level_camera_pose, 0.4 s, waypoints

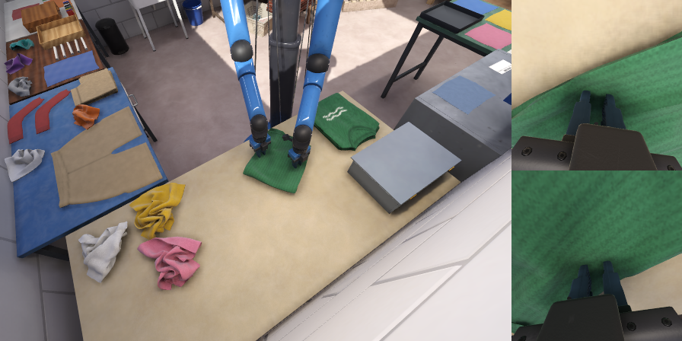R -29 970 695, 0 100 0, -84 0 -54, 20. L 150 970 623, -1 100 0, -85 -1 -53, 20. Base. Camera 1792, -5 85 52, 100 6 0
R493743424500600500416500446020 L538742406499600500415499447020 B500500500

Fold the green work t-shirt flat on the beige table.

R492743421500600500427500432020 L539743412499600500427500432020
